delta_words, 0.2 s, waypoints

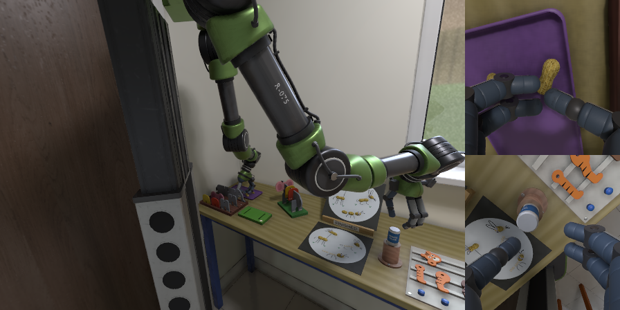R 487 418 578, 0 100 0, 12 0 -99, 43, tips 0 -31 146, 12 30 147, -12 30 147. L 29 584 1166, 1 100 0, -87 1 -49, 2, tips 0 10 130, 12 -11 132, -12 -7 130. Base. Camera 1381, -3 27 96, 100 9 0

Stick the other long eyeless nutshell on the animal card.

R right 0 open 1t500500500i500500500m500500500 L up 7 close 2t500497498i500505498m500500500 B500500500
